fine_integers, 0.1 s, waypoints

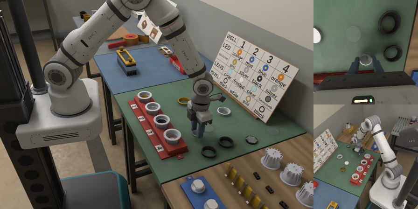R 539 -171 39, 1 0 -100, 19 -98 0, 38. Base. Camera 208 -900 727, 18 80 -58, 98 -22 1
53940,-17135,3935,31266,2994,83,3796,0,0,0

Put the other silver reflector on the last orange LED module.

52974,-17276,6352,31277,2761,103,3294,3,0,1
